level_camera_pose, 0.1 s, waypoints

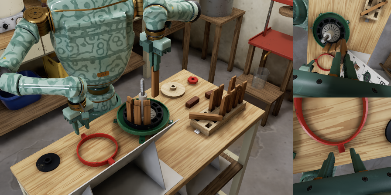R -268 863 903, 0 100 0, -73 0 -68, 38. L 26 599 953, 0 100 1, 68 1 -73, 9. Base. Camera 921, 0 61 79, 100 1 0
R433716476500600500427500432038 L507650488500600501568501427009 B500500500

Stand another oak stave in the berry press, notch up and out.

R433716476500600500427500431038 L507655489500600500569500428000
